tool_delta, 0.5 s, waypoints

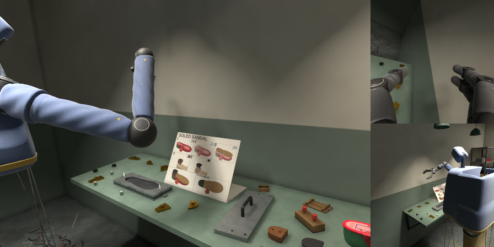R -263 78 1605, -20 43 88, 66 -60 45, 104, tips 0 -68 177, 15 58 178, -15 58 178. Base. Camera 620, -2 20 98, 100 8 0

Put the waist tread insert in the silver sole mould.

R433465571526484437462t500517500i500476482m500476482 B500500500
